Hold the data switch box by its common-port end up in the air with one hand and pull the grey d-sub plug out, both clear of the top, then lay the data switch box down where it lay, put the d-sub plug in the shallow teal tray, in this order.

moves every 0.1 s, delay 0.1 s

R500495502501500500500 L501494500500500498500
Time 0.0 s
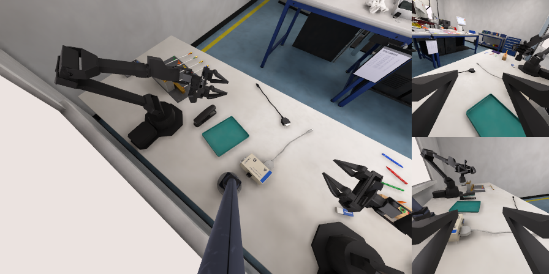C565 R606615277442513580581500558066 L522605354597518483486487402066

R496497503500496498500 L504496494504504499500
R488499504498489494500 L507498485511509499500
R478502507496479488500 L513502470520518499500
R469504508494470483500 L518502457528525497500
R465507508493464478500 L521505449532530495500
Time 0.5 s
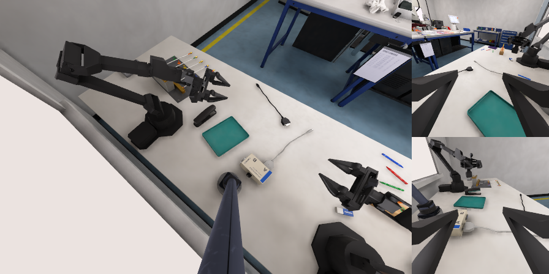C565 R600617278431524568569497572066 L525608347594523473472504404066

R465509506494462475500 L522507446534532493500
R468511506495462473500 L523509447534532491500
R470512507497462471500 L523510449533532489500
R472513507498463469500 L523512450532532487500
R473514508500464468500 L523513451532532485500
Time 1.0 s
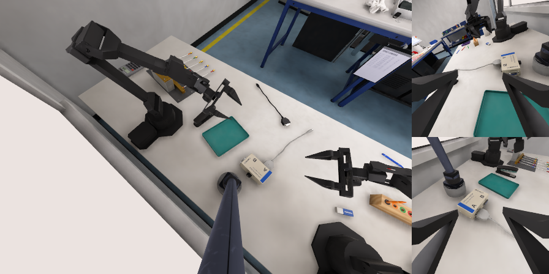C565 R588623279421557524522488597066 L532615327578534448438548438066

R474515508502465467500 L522515452531533483500
R476516509505466466500 L521516452530533481500
R478517510507467465500 L520517454529533480500
R479518511508469465500 L520518456528533478500
R480518511510471465500 L519518458526532477500
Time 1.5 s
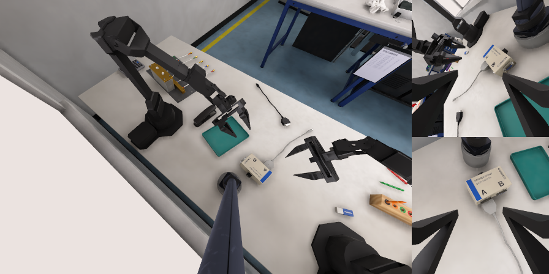C565 R578632282452588495470489595066 L539625309560544433439579497066

R482517511511473466500 L518518461523530477500
R484515510511477470500 L516515465520527479500
R487512510511481475500 L513512470516523481500
R490508509509486481500 L510507477512518485500
R493504508508490487500 L508503483507513489500
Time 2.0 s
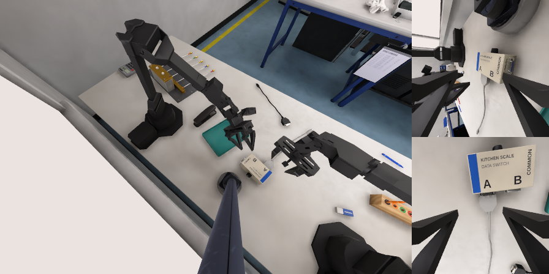C565 R573641284493600497439498579066 L544635297547551428467586539066

R495500506506494492500 L507499489504508492500
L506495493
hold
hold
R496494505
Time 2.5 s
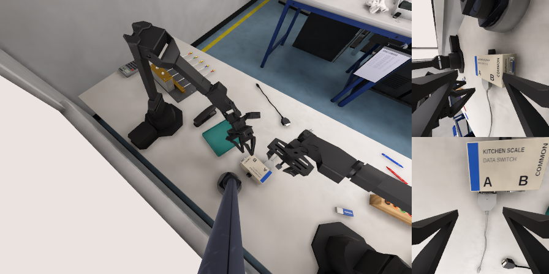C565 R573642284501600500435501576066 L545637295545551427473586544066

R495500506502500502500
R495507508501501503500
R495518509501502504500
R498527508501503504500
R500530506
R501529504500502503490
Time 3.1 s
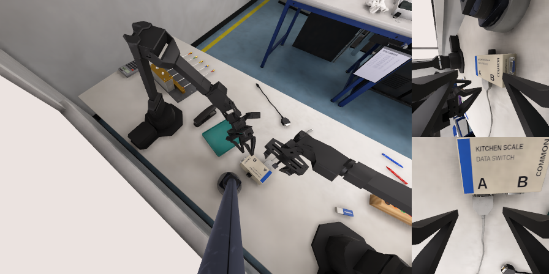C565 R571649286498600500436499577066 L545637295545551427473586544066

R500521503
R500515503
hold
hold
hold
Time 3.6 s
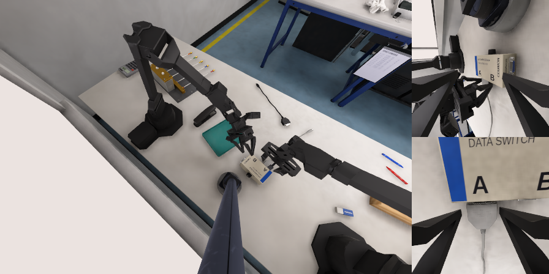C565 R571657286496600499437498578056 L545636295545551427473586544066

R500498502501501501460
R500498502501501501460
R500498502501501501460
R501497501500500500460
R500496501501500500500
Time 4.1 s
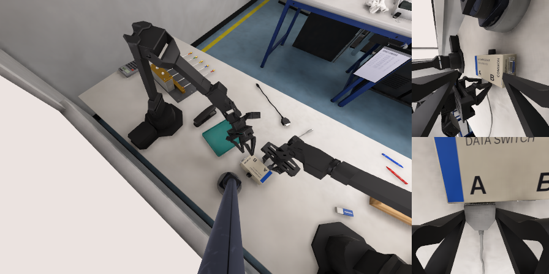C565 R571658286496600500438498578039 L545636295545551427473586544066

R498490501503500497500
R496483500506501495500
R496479499510501496500
R496476500513500501500
R498477500517500507500
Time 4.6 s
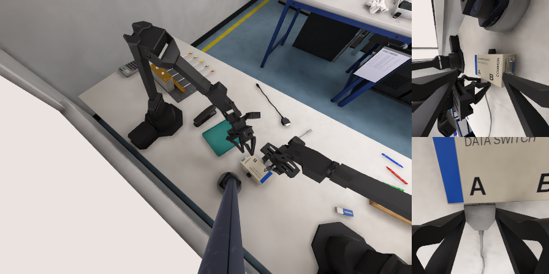C565 R571656285501600505439497579039 L545636295545551427473586544066

R501480500520500512500
R502482501522501516500
R503484501523501517500
R504486501522501517500
R504487501521501516500
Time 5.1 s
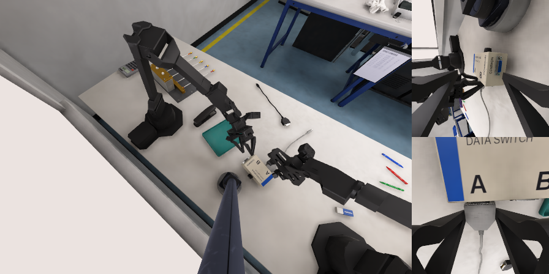C565 R572653284485594530442468575039 L545636295545551427473586544066

R503488501517501514500
R502489501513501511500
R500490502509501508500
hold
hold
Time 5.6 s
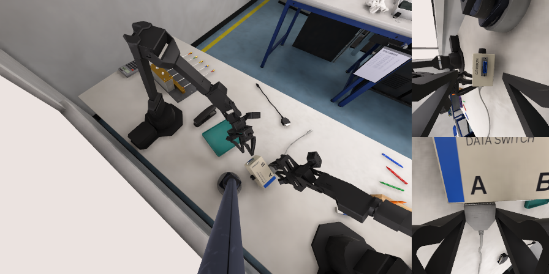C565 R574653284475587543447451569039 L545636295545551427473586544066

hold
R498490503 L506497490
L509502484499502498500
L513508474498502498500
L517511468497501498500
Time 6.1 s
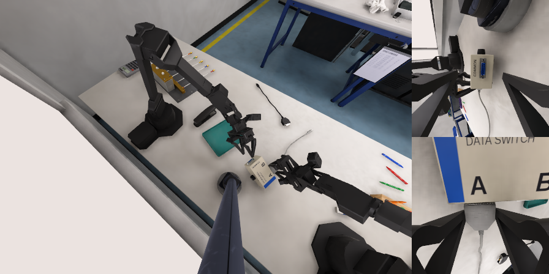C565 R574653283475587543448450569039 L546639292544551426473586544066

L519512466497501498500
L519510468
L516505475498500498500
L513500482498500498500
L510496488
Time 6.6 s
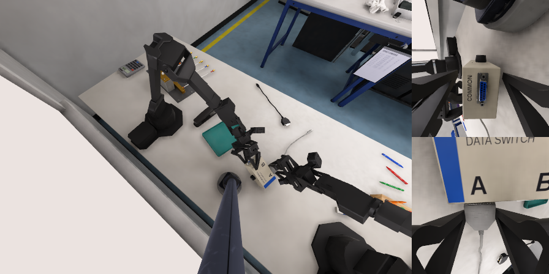C565 R574653283475587543448450569039 L551646282543551425473586542066

hold
hold
L505490495499501497460
L505490495499501497460
L505490495499501497460
